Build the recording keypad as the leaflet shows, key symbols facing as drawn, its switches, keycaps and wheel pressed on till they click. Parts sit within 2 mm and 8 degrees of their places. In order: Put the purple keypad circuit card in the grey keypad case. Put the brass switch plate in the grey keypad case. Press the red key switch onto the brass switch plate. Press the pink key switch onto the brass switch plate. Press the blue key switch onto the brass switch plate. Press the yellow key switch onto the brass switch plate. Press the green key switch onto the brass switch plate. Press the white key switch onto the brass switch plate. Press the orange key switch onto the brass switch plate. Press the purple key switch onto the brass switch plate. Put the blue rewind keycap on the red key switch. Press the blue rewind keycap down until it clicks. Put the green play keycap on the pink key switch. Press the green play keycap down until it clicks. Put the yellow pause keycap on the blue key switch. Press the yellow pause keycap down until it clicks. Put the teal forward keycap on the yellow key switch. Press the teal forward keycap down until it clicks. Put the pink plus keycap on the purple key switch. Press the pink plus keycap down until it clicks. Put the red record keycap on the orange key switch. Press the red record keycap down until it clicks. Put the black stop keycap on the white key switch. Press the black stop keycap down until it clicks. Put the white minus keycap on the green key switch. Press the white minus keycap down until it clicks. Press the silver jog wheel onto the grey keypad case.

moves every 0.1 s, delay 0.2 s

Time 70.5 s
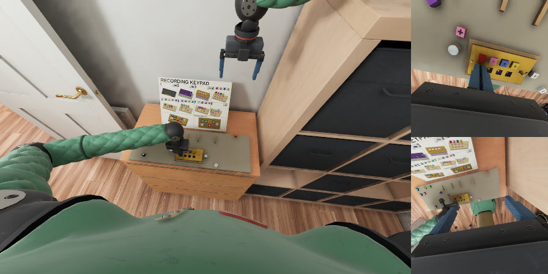C557 R532590374500600500599500490110e634482321 L468693346500600500599500488004e350624306

hold
hold
L500503499500500500510
L500500499500500500509
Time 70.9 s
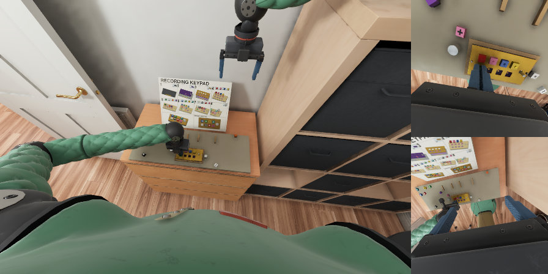C557 R532591374500600500599500490110e634482321 L468694347500600500599500488004e350624307

L501499499
L501498498
L501494498
L502490498
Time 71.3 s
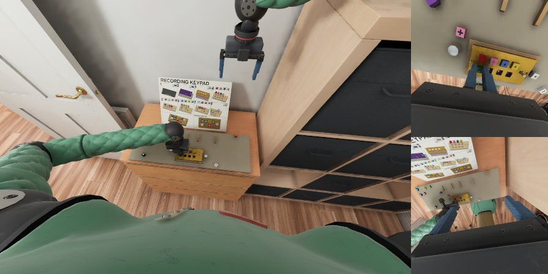C557 R532590374500600500599500490110e634482320 L468693346500600500599500488013e350624306

L509488499
L517491499500501500500
L532493499500502500500
L544494500500503500500
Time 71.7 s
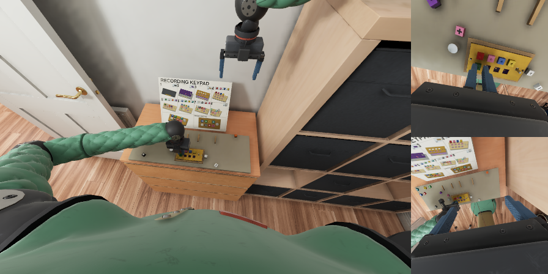C557 R533590374500600500599500490110e635482321 L473690346500600500599500487013e352625308

L551496500500503500500
L551497499501503500500e546520526
L548499499501502500500e544517524
L542499499500502500500
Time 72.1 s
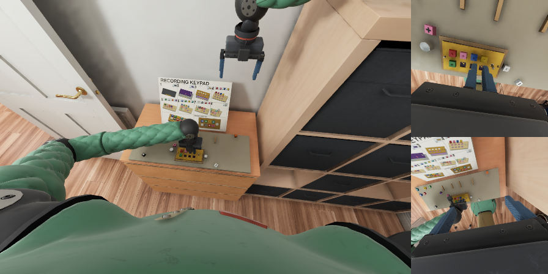C557 R532590374500600500599500490110e634482320 L490689346500600500599500484013e367633317

L530499498500502500500
L518499499
L509502499
L502506499
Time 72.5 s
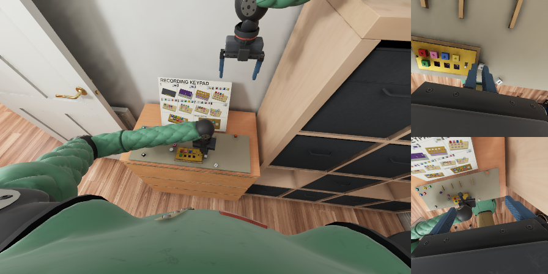C557 R532590373500600500599500490110e634481320 L503689346500600500598501481013e379638323

L499506499
L499503499
L500501500
hold
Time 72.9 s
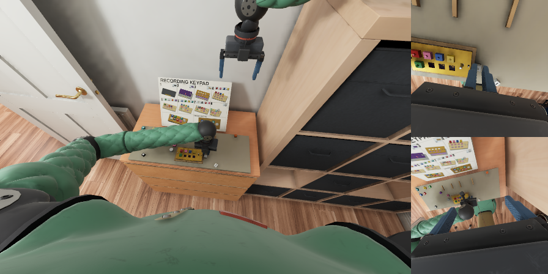C557 R532590374500600500599500490110e634481320 L503691346500600500598500481013e380639322

hold
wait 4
L499499499
hold
hold
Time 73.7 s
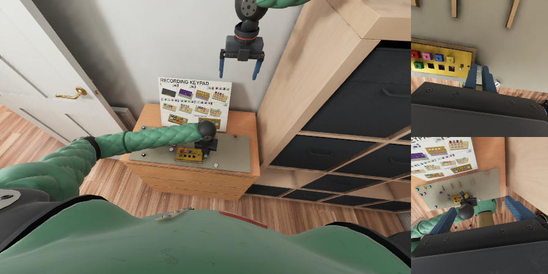C557 R532590374500600500599500490110e634482320 L503691346500600500598500481013e380639322

hold
L499503496
L498508493
L498509494
L499507497
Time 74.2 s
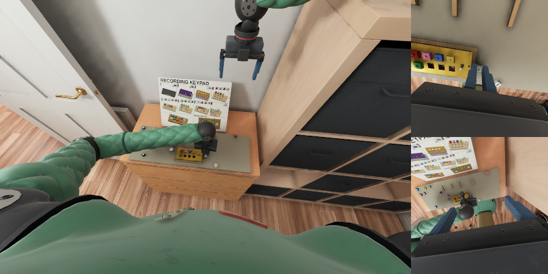C557 R532590374500600500599500490110e634481320 L503693345500600500598500481013e379639321

hold
L500501499
L500500499500500500487
hold
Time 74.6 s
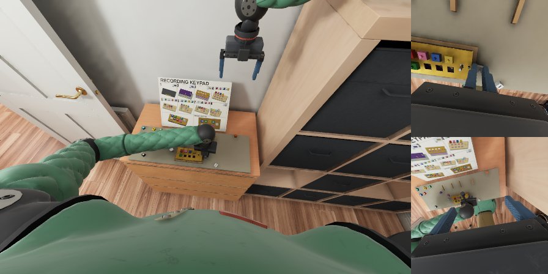C557 R532590374500600500599500490110e634482320 L503695344500600500598500481013e379640320

hold
hold
L499498499
L499488499
L498477499
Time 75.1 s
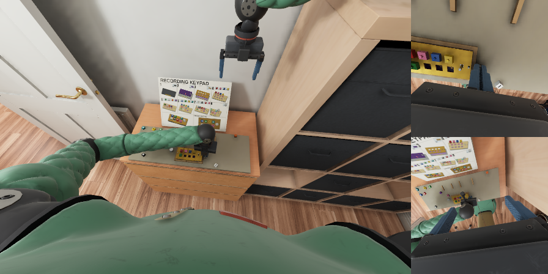C557 R532590374500600500599500490110e634482321 L503695344500600500598500481004e379640320

L492475499
L482481499500499500500e484487502
L465488500500498500500
L451492501500497500500
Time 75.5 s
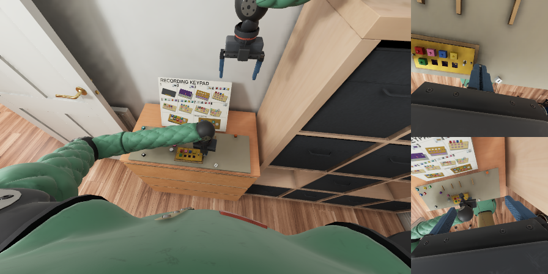C557 R532590374500600500599500490110e634482320 L500688344500600500598500481004e376637321

L448498500500496500500
L454503500500497500500
L467505500500498500500
L479504500500498500500
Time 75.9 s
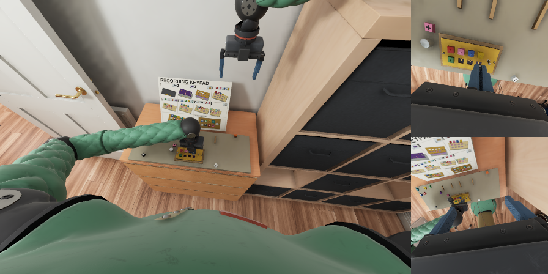C557 R532590374500600500599500490110e634481320 L482685345500600500599500486004e358628313

L492506499
R502499499 L498509499
L501508499
L500504499
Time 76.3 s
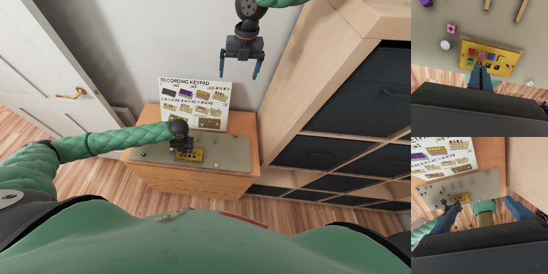C557 R533590374500600500599500490110e635482320 L474688345500600500599500488004e354626309

L500501499
hold
hold
hold
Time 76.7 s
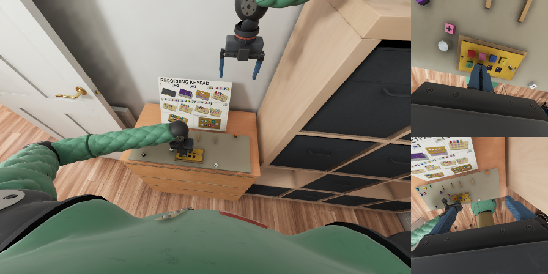C557 R532590374500600500599500490110e634481320 L474690345500600500599500488004e354627309

hold
hold
hold
L502499499
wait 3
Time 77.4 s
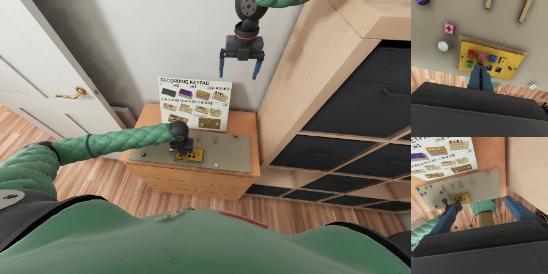C557 R532590374500600500599500490110e634481320 L474690345500600500599500488004e354627309

hold
L500500499
L500501499
L501501499e503499504
L501501499
L501502499
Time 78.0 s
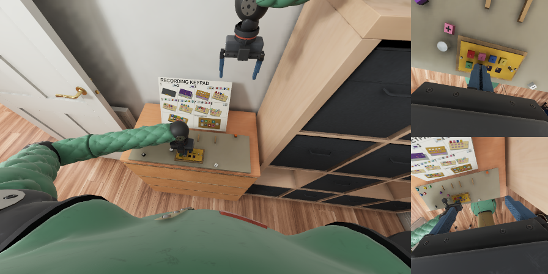C557 R532590374500600500599500490110e634481320 L474691345500600500599500488004e354627309

hold
hold
hold
L501500498
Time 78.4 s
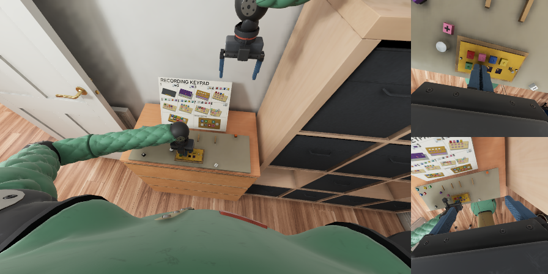C557 R532590374500600500599500490110e634482320 L474692345500600500599500488004e354627309

L501503498
L501506498
L501508499
hold
L500508499
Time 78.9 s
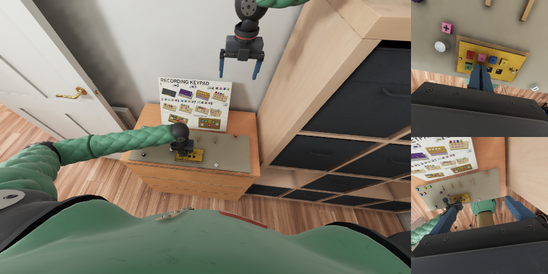C557 R532590374500600500599500490110e634482321 L474693345500600500599500488004e354627309

hold
hold
L500503499500500501510
L500500499500500501509
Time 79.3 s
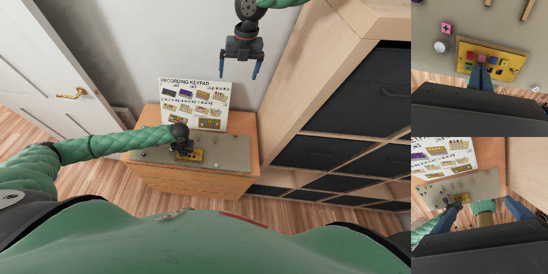C557 R532590374500600500599500490110e634482321 L474693346500600500599500488004e354628309

L501499499500500500500
L501499498
hold
L500498498
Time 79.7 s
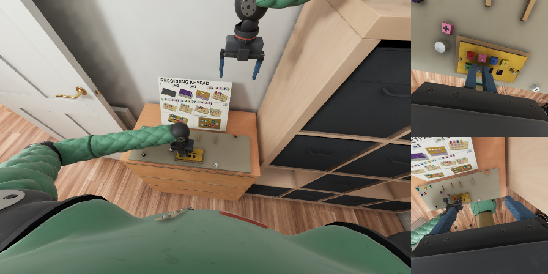C557 R532590374500600500599500490110e634482320 L474693345500600500599500488013e354628309

L500494499
L502489500
L509487503
L519488508
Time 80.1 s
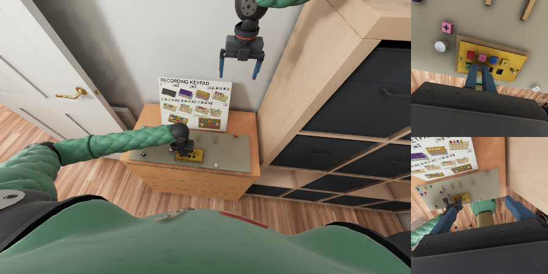C557 R532590374500600500599500490110e634481320 L474692345500600500599500488013e354627309

L536490516
L551490522e549516535
L558491526500499500500e556515538
L560493527
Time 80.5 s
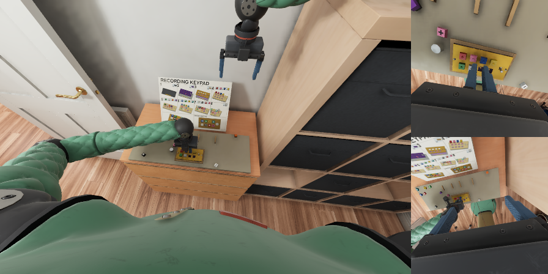C557 R533590374500600500599500490110e635482321 L484688350500600500599500488013e366632318

L558496526
L557497525501499500500
L557498525
L556499525e560504525
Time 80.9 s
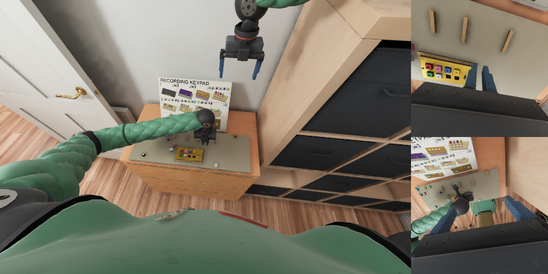C557 R532590373500600500599500490110e634481320 L508686361500600499599500489013e390637330

L557500526e560501524
L557501527500499500500e561500521
L554502525e558499517
L546503521501499499500e550498513
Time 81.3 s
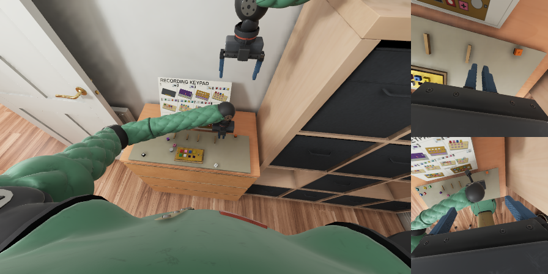C557 R532590373500600500599500490110e634481320 L531686372499600500599501490013e414638339

L533503515
L518503509
L507504504
L501506501
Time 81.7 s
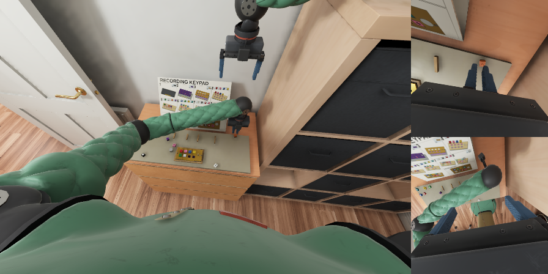C557 R532590373500600500599500490110e633481320 L548688379499600500600501491013e428638343

L498506499
L499503499
hold
hold
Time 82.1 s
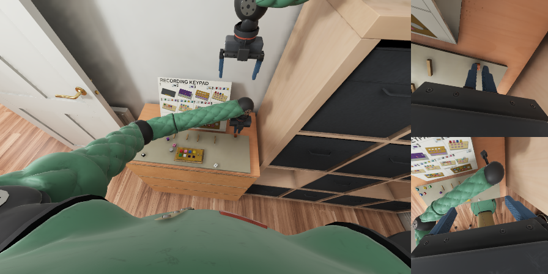C557 R532590373500600500599500490110e633481320 L550691380500600500600500491013e429639342

hold
hold
hold
L499499499
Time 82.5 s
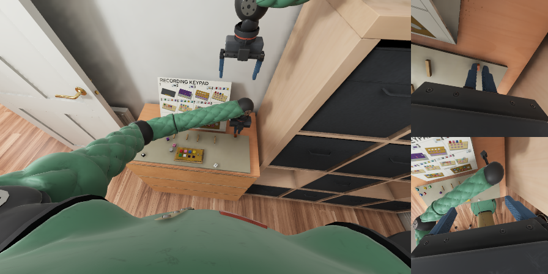C557 R532590373500600500599500490110e633481320 L550691380500600500600500491013e429639342

L499499499
L498499499
L497499499
hold
hold
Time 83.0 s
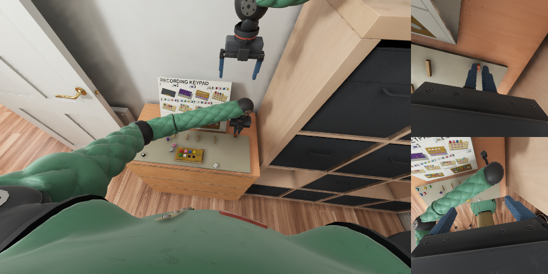C557 R532590373500600500599500490110e633481320 L549691380500600500600500491013e429639342

hold
L498501498500495500500
L497503496500491500500
L496505495500489500500
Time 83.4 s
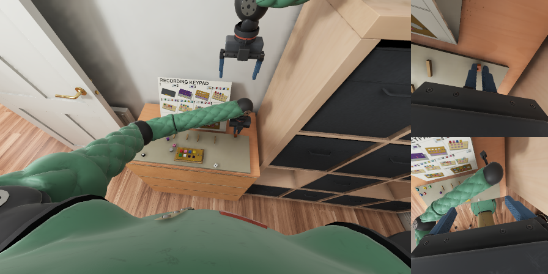C557 R532590373500600500599500490110e633481320 L549692380500600500600500493013e429639342

L496504497500489500500
L496505498500493500500
L498505498
L499503499
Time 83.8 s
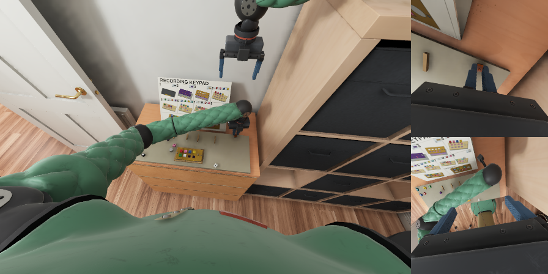C557 R532590373500600500599500490110e633481320 L548694379500600500600500507013e428642339

L500500499500500500487
hold
hold
hold
